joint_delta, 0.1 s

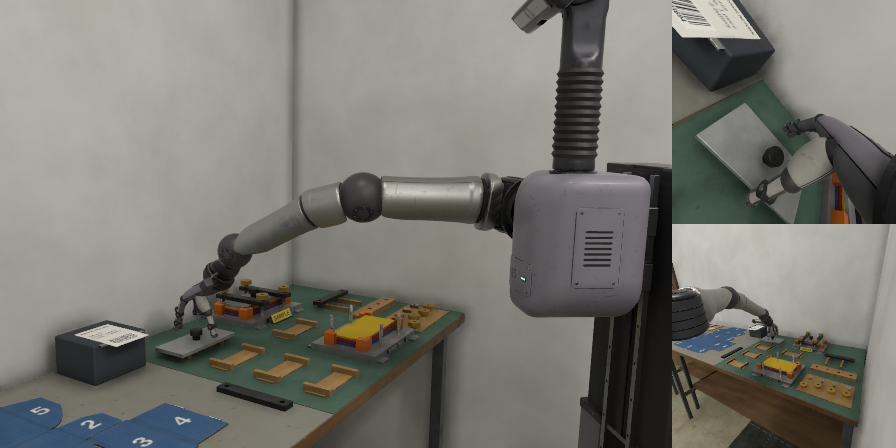R joints 97 1 -38 45 38 -24 8, 678 -347 895, 0 0 -100, 83 -56 0, 81, tips 13 -11 103, 20 88 105, 6 90 105, -8 34 55. Torso joints 810. Base. Camera 487 902 1307, -8 -99 -15, -100 8 2

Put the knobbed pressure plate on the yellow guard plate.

R472502495479500506520499t500500500i500501500m500500500r500500499
